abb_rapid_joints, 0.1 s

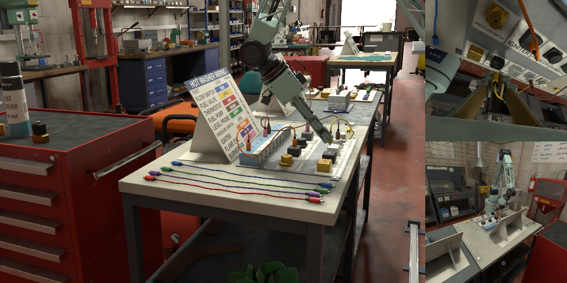R joints 22 32 118 -28 64 -23, 446 -321 956, -58 -23 -78, 37 -93 0, 13. Torso joints 45. Base. Camera 231 980 1315, 40 -87 -28, -91 -41 -3
MoveAbsJ [21.7,31.8,117.5,-28.4,63.9,-23.0], vmax, fine, tool0;
g_MoveTo 13.3;
Set_torso [45.5];
Set_base [0.0,0.0,0.0];

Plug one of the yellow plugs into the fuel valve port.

MoveAbsJ [21.8,31.7,117.9,-28.5,63.2,-22.9], vmax, fine, tool0;
g_MoveTo 0.0;
Set_base [0.0,-0.1,0.0];
